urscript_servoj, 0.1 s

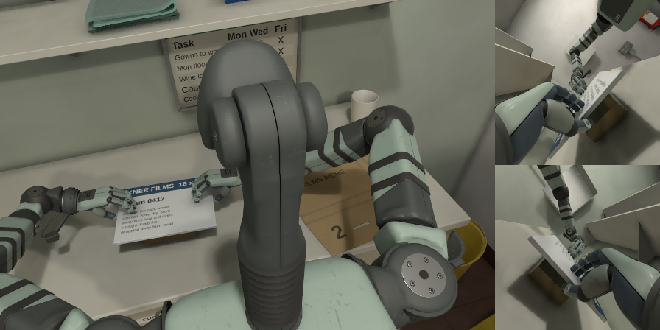R joints 109 25 39 97 -33 -19 -82, 486 59 75, 5 63 -78, 6 78 63, 25, tips 13 20 104, 18 56 105, 3 58 105, -10 53 102. L joints 97 57 53 69 -26 -81 -90, 499 251 76, -5 -63 -78, 8 77 -63, 23, tips 13 -20 104, 18 -56 105, 3 -57 105, -11 -52 102. Torso joints 711. Base. Camera -135 54 737, 73 -14 -67, -24 -97 -7
servoj([1.8964, 0.4380, 0.6889, 1.6925, -0.5712, -0.3267, -1.4290]) # right
rq_move(177) # right
set_thumb([0.013, 0.020, 0.104]) # right
set_index([0.018, 0.056, 0.105]) # right
set_middle([0.003, 0.058, 0.105]) # right
set_ring([-0.010, 0.053, 0.102]) # right
servoj([1.6986, 0.9980, 0.9333, 1.2091, -0.4538, -1.4161, -1.5692]) # left
rq_move(181) # left
set_thumb([0.013, -0.020, 0.104]) # left
set_index([0.018, -0.056, 0.105]) # left
set_middle([0.003, -0.057, 0.105]) # left
set_ring([-0.011, -0.052, 0.102]) # left
set_torso([0.711])
set_base([0.000, 0.000, 0.0000])

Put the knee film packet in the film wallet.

servoj([1.9047, 0.4434, 0.6832, 1.6991, -0.5670, -0.3295, -1.4307]) # right
rq_move(223) # right
set_thumb([0.014, 0.030, 0.102]) # right
set_index([0.018, 0.050, 0.104]) # right
set_middle([0.003, 0.054, 0.104]) # right
set_ring([-0.010, 0.054, 0.102]) # right
servoj([1.7258, 0.9889, 0.9014, 1.2221, -0.4530, -1.4000, -1.5709]) # left
rq_move(228) # left
set_thumb([0.014, -0.030, 0.102]) # left
set_index([0.018, -0.051, 0.104]) # left
set_middle([0.004, -0.054, 0.104]) # left
set_ring([-0.010, -0.051, 0.101]) # left
set_base([-0.001, -0.013, 0.0104])
